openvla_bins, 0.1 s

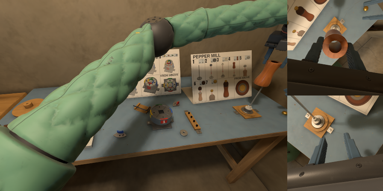R 726 -15 617, -49 42 76, 60 -48 65, 38. L 569 -143 537, 20 69 70, 62 46 -64, 49. Base. Head 12 36. Camera 1353, -1 -81 -59

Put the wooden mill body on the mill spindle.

128 128 128 128 128 128 87 130 128 128 128 128 128 91 128 128 128 128 128
